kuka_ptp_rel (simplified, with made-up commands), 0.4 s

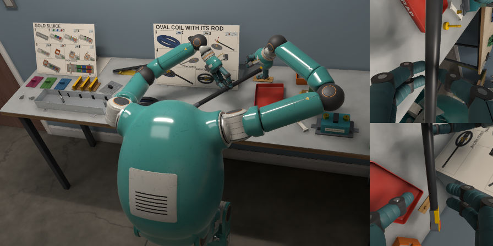R joints 89 102 -36 122 113 -65 0, 489 -224 181, 35 46 -82, 54 61 58, 47, tips 0 -35 145, 12 29 146, -12 29 146. L joints 102 32 -43 90 -70 84 -49, 428 -120 131, -42 -61 -67, -40 -53 75, 12, tips 0 16 145, 12 -14 146, -12 -14 145. Torso joints 328. Base. Camera -858 -512 1234, 65 32 -69, 30 -94 -16

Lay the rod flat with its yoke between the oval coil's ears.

R: PTP_REL {A1 -0.83, A2 1.41, A3 0.10, A4 0.99, A5 0.79, A6 1.85, A7 -0.23}
R: GRIP(45.4)
R: SET_thumb({thumb_x 0.0, thumb_y 2.1, thumb_z 0.0})
R: SET_index({index_x 0.0, index_y 2.7, index_z 0.2})
R: SET_middle({middle_x 0.0, middle_y 3.1, middle_z 0.2})
L: PTP_REL {A1 -1.72, A2 -0.12, A3 1.69, A4 -1.05, A5 2.22, A6 -0.40, A7 -2.54}
L: GRIP(0.0)
